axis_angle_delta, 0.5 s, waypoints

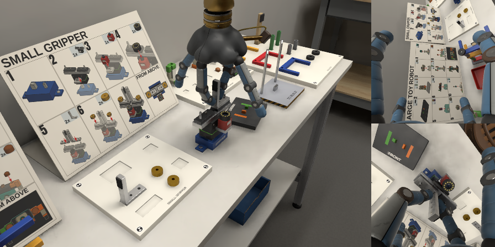R 704 -167 980, 0 -2 -100, -6 100 -2, 10, tips 0 -14 178, 125 0 174, 0 15 178, -115 0 177. L 659 499 1186, 51 -70 -50, -86 -48 -19, 195, tips 0 110 179, 110 0 179, 0 -110 179, -110 0 179. Camera 296 391 1387, 55 -60 -58, -75 -67 -1

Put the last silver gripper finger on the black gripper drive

right position: 0.0 1.1 6.3; rotation: 0.10 0.08 0.99 3.3; gripper: 2.6; thumb: 0.0 -0.9 0.0; index: 2.0 0.0 -1.5; middle: 0.0 0.8 0.0; ring: -2.8 0.0 -1.7
left position: 0.0 0.0 0.0; rotation: 0.41 -0.91 0.00 0.1
